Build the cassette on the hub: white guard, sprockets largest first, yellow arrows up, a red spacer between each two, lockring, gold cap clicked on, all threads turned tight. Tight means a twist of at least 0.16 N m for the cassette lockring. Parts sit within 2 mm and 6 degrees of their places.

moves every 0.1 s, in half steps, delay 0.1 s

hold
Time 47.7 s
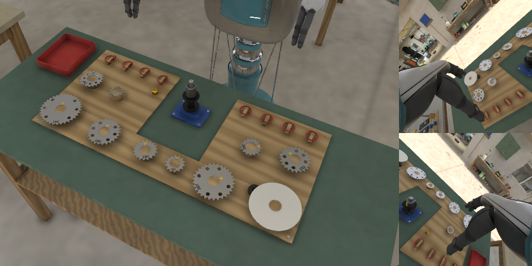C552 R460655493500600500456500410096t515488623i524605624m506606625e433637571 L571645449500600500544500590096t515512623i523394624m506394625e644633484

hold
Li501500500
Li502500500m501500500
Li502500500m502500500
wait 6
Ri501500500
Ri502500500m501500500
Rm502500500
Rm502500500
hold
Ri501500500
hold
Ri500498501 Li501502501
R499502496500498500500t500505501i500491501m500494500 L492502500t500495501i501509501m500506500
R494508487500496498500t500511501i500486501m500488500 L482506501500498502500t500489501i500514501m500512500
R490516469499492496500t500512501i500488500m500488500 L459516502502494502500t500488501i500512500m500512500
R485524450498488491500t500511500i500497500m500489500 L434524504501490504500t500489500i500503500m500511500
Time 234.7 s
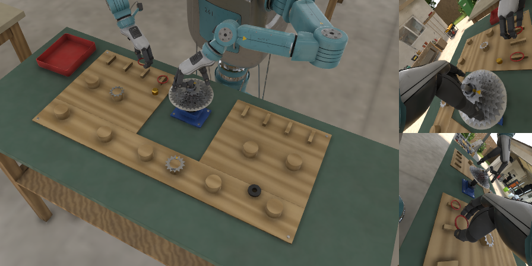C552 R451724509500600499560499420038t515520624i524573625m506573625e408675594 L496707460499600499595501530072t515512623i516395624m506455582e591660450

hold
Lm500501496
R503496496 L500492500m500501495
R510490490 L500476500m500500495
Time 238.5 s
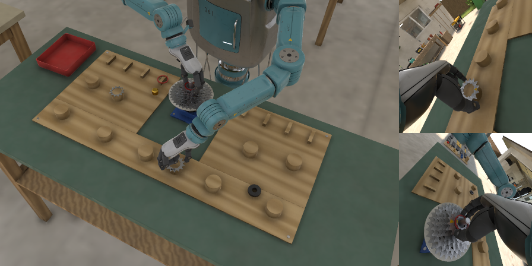C552 R496707460499600496560498420038t515520624i524573626m506573625e439664538 L484732401497600499593503537041t516492624i515414626m506457573e566677450

Rt500499500i500501500m500501500 Lt500496500i500504500m500500501
Rt500498500i500502500m500501500 Lt500498500i500502500m500500499
Rt500498500i500503500m500502500 Lm500500498
Rt500497500i500503500m500503500 Lm500500497
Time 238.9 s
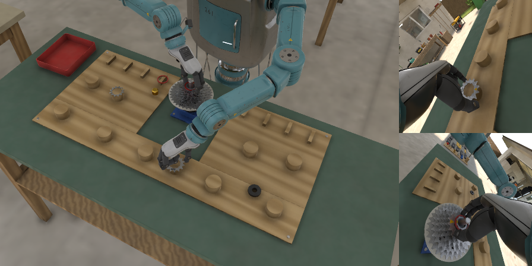C552 R496707460499600497560498420040t515519624i524574625m507574625e439664538 L484732401497600499593503537039t515490624i515416626m506456574e566677450

Rt500494500i500506500m500505500
Rt500494500i500506500
Rt500494500i500506500m500503500
Rt500498500i500503500
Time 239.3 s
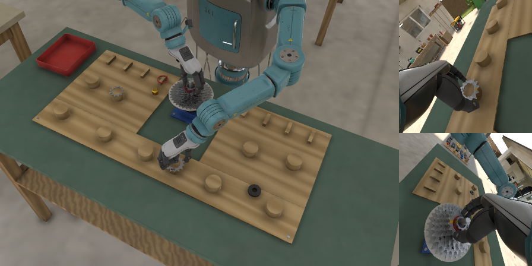C552 R496707460499600497560499420050t515514624i524579625m507578625e439664538 L484732401497600499593503537039t516490624i515416626m506456571e566677450

Rt500501500i500499500
hold
Rm500501500
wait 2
L500492500
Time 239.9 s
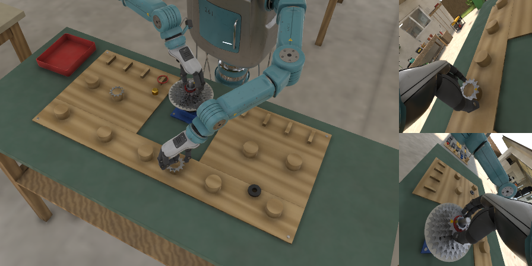C552 R496707460499600497560498420052t515513624i524580625m507580625e439664538 L484732401497600499593503537039t516490624i515416626m506456571e566677450

L500484500
L500472500
L500464500
L500468500
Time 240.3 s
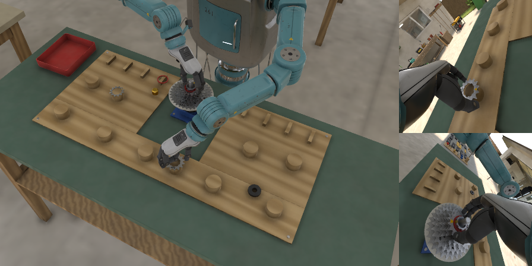C552 R496707460499600497560498420052t515513624i524580625m507580625e439664538 L484729401497600499593503537039t516490624i515416626m506456571e567676450

L500478500
L500490500
hold
hold
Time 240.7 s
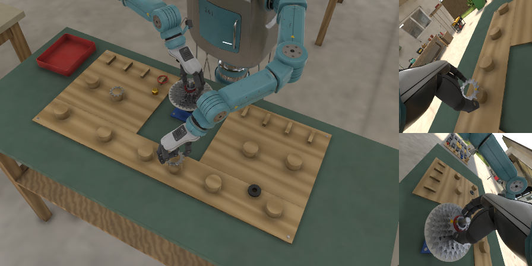C552 R496707460499600497560498420052t515513624i524580625m507580625e439664538 L484724401497600499593503537039t516490624i515416626m506456571e567674450

hold
Rt500498501i499504501m499495498
Rt500490501i497512501m498482489
Rt500482500i495517500m499469471
Rt500480499i494519498m500471458
Rt500484498i494514497m502485465
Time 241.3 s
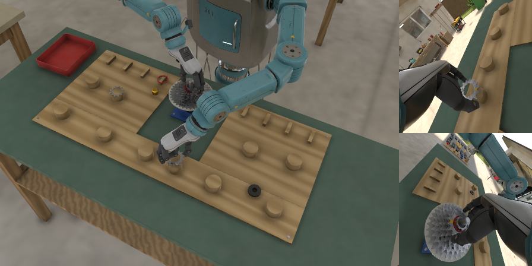C552 R496707460499600497560498420057t515504625i521592627m504560612e439664538 L484724401497600499593503537039t516490624i515416626m506456571e567674450

Rm501494479
Rm500499492
hold
R498498500t500506501i500497501m500500498 L500500502
